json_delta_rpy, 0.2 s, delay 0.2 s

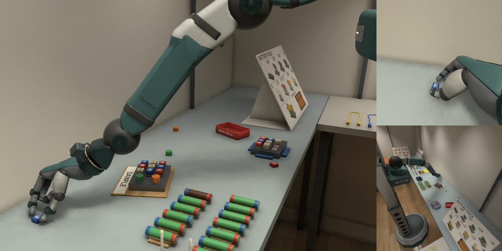R 709 366 17, 13 59 -79, 98 -21 0, 14, tips 15 27 124, 15 67 125, 6 44 74. Base. Camera 163 833 426, 39 -87 -31, -91 -41 1

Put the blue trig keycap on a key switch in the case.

{"arm": {"position": {"x": 0.2, "y": 0.6, "z": 4.2}, "rotation": {"roll": -9.3, "pitch": -4.7, "yaw": 9.0}, "grip": 0.19, "thumb": {"thumb_x": -0.9, "thumb_y": -4.1, "thumb_z": 0.0}, "index": {"index_x": 0.2, "index_y": 3.2, "index_z": 0.1}}}
